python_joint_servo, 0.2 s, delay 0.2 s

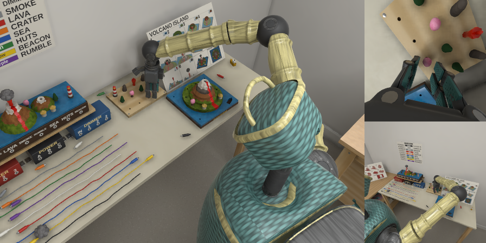R joints 113 25 53 88 114 66 0, 830 -89 60, 0 0 -100, 78 -62 0, 37. Torso joints 579. Base. Camera -184 469 1204, 52 -39 -76, -53 -85 6
arm.servo_j([1.968, 0.434, 0.931, 1.534, 1.982, 1.151, -0.004])
arm.gripper.move(0.037)
torso.move(0.579)
base.move(0.000, 0.000, 0.000)

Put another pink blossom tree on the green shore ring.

arm.servo_j([1.954, 0.431, 0.927, 1.532, 1.973, 1.138, -0.010])
